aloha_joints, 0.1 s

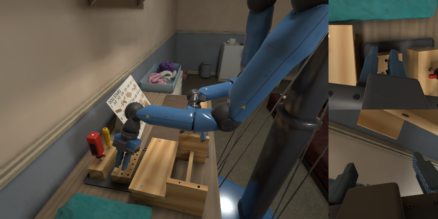R joints -31 -12 98 -109 62 -115, 309 140 232, -4 95 -31, -85 -20 -49, 94. L joints -2 15 77 -22 -80 81, 577 283 149, 21 36 -91, 96 -24 13, 20. Torso joints 834. Base. Camera 325 693 681, 16 -84 -52, -98 -19 0
[-0.032, 0.267, 1.339, -0.386, -1.404, 1.412, 0.21, -0.542, -0.201, 1.718, -1.896, 1.084, -2.010, 1.00, 0.834, 0.000, 0.000, 0.000]

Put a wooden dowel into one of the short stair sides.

[-0.058, 0.307, 1.253, -0.414, -1.337, 1.305, 0.21, -0.542, -0.201, 1.718, -1.896, 1.084, -2.011, 1.00, 0.834, 0.000, 0.000, 0.000]
